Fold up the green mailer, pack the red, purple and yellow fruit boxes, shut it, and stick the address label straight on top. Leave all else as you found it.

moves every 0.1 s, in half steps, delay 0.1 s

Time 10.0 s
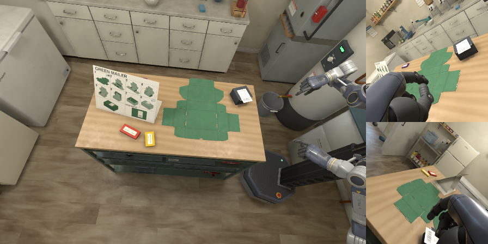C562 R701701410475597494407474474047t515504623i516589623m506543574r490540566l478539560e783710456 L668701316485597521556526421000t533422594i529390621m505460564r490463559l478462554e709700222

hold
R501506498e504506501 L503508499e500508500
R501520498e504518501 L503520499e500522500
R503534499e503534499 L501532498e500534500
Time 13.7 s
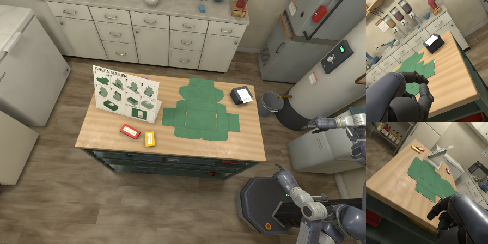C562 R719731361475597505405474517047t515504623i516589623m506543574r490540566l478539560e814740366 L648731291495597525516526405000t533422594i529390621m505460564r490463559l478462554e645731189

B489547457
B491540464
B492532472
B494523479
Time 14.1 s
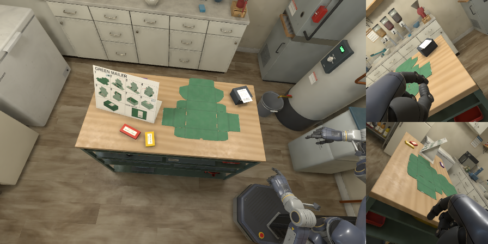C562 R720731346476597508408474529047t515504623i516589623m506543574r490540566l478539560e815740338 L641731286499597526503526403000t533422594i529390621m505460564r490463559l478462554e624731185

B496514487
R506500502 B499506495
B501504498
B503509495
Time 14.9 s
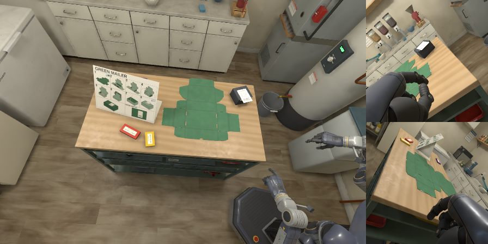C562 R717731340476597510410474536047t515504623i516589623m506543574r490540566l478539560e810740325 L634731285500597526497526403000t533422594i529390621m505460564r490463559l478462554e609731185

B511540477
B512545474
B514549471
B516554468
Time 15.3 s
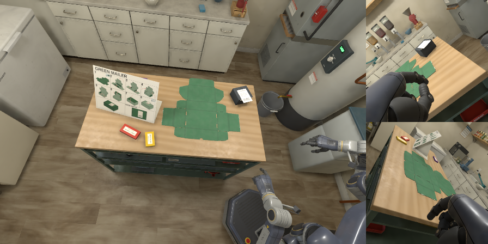C562 R707731334477597511413474542047t515504623i516589623m506543574r490540566l478539560e799740314 L620731286502597526490526404000t533422594i529390621m505460564r490463559l478462554e588731188

B517558466
B517561465
B518563463
B519566462
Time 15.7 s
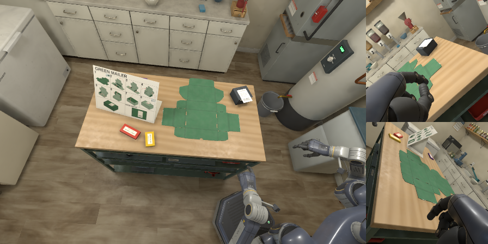C562 R692731328478597514418474551047t515504623i516589623m506543574r490540566l478539560e781740298 L600731289505597525480526405000t533422594i529390621m505460564r490463559l478462554e559731195

B520568461
B521568460
B521568459
B520569459
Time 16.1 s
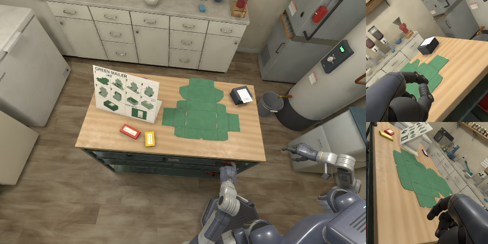C562 R673731323480597516424474560047t515504623i516589623m506543574r490540566l478539560e758740283 L577731295508597525469526409000t533422594i529390621m505460564r490463559l478462554e525731207

B520568460
B520567461
B519565463
B518562464
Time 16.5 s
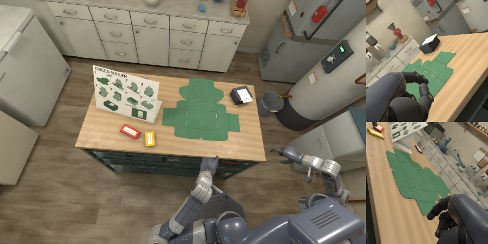C562 R654731320482597519432474569047t515504623i516589623m506543574r490540566l478539560e734740270 L555731304511597523458526413000t533422594i529390621m505460564r490463559l478462554e493731223

B517559465
B516556467
B515552470
B514547473
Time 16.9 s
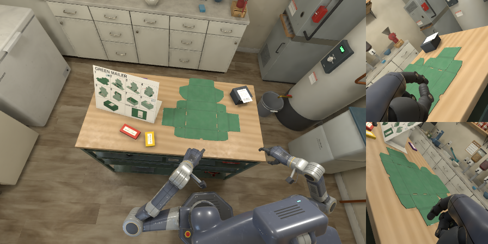C562 R637731320485597520440474576047t515504623i516589623m506543574r490540566l478539560e711740261 L537731315514597522449526418000t533422594i529390621m505460564r490463559l478462554e466731240

B512542476
B510537479
B508531482
B507525485
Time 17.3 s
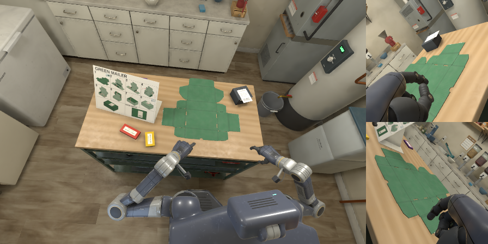C562 R624731321486597521446475580047t515504623i516589623m506543574r490540566l478539560e694740256 L524731323515597521443526422000t533422594i529390621m505460564r490463559l478462554e449731254

B505519488
B503513492
B502506496
hold
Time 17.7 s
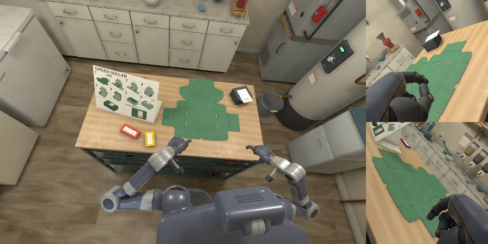C562 R619731322487597522449475582047t515504623i516589623m506543574r490540566l478539560e686740254 L519731328516597520440526424000t533422594i529390621m505460564r490463559l478462554e441731262

hold
hold
hold
hold
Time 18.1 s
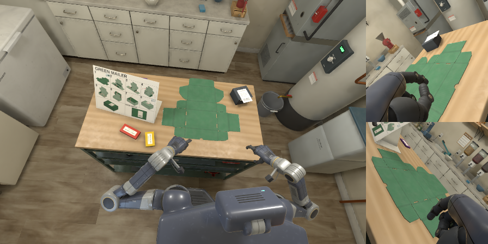C562 R619731322487597522449474582047t515504623i516589623m506543574r490540566l478539560e685740254 L520731328516597520440526425000t533422594i529390621m505460564r490463559l478462554e440731262

B499500501
B492499505
B485497509
B484497510
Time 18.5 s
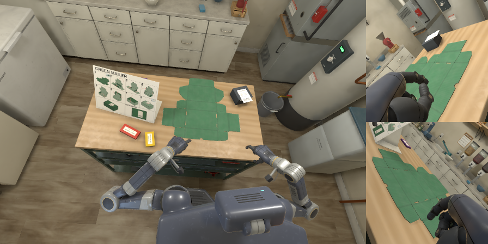C562 R619731322487597522449475582047t515504623i516589623m506543574r490540566l478539560e685740254 L519731327516597520440526424000t533422594i529390621m505460564r490463559l478462554e440731260

hold
hold
hold
hold
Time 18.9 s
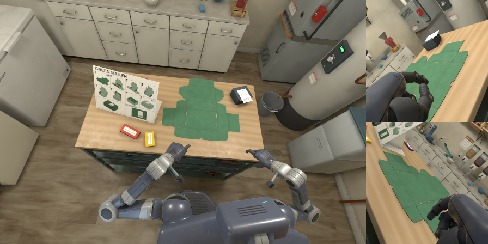C562 R618730316486597522447474581047t515504623i516589623m506543574r490540566l478539560e686740252 L518730320515597521442526423000t533422594i529390621m505460564r490463559l478462554e441731254

hold
hold
hold
hold
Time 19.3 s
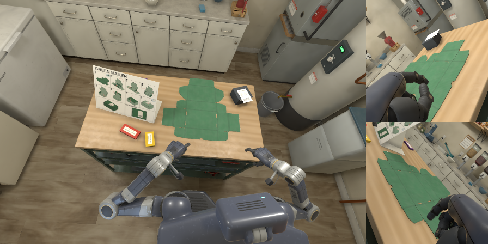C562 R618731318486597522447474581047t515504623i516589623m506543574r490540566l478539560e685740252 L518731321515597521442526423000t533422594i529390621m505460564r490463559l478462554e440731254

hold
R495510543502506501500 L493514539500494500500
R494518585504510501500 L488528576497486501500
R491524603504512501500 L485536591497482501500e505496547
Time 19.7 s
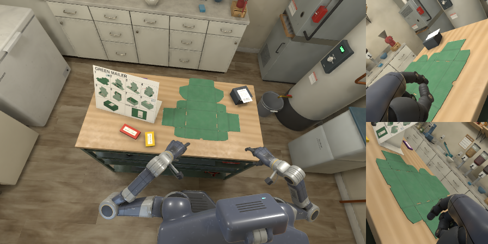C562 R617731321486597522449474582047t515504623i516589623m506543574r490540566l478539560e685740254 L517732324515597521443526422000t533422594i529390621m505460564r490463559l478462554e441731256

R492524605506512502500 L484534593499482502500e507496548
R493522601506512502500 L485532591499484502500e509496552
R492522598506512502500 L484532588499484502500
R493522601506512502500e479502556 L484534588499482502500
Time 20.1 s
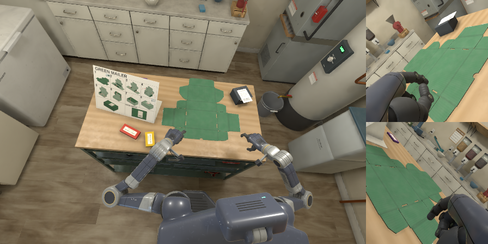C562 R616737344488596526456471585047t515504623i516589623m506543574r490540566l478539560e682741268 L514740345512597520453523415000t533422594i529390621m505460564r490463559l478462554e442730267

R491524603506514502500e478500555 L485534591499482502500
R491524603508514503500e473500554 L485534591499482502500
R491522603508512503500 L485534591500482500500
R493522601506512502500 L485532591500484500500
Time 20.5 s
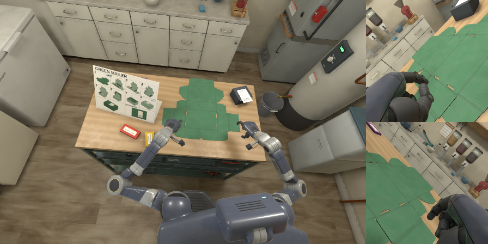C562 R614742367489595530465468588047t515504623i516589623m506543574r490540566l479539560e677740280 L510748365508598519464520409000t533422594i529390621m505460564r490463559l478462554e446730278

R493522601506512502500 L485532591499484502500e528498555
R493522601506514502500 L485534591499482502500e532494557
R491522603506514502500 L485532591499482502500e538496559
R493522604508512503500 L485532591499482502500e540496556
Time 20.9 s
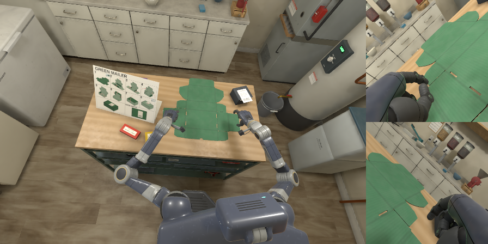C562 R612747390491594534473465590047t515504623i516589623m506543574r490540566l479539560e669740293 L507755385505598517475518405000t533422594i529390621m505460564r490463559l478462554e452730290

R494522602508512503500 L485534587500484500500e544496556
R493522601506514502500 L489538570502486501500
R492522598506514502500 L492540548502490501500
R493530579506510502500 L494526523
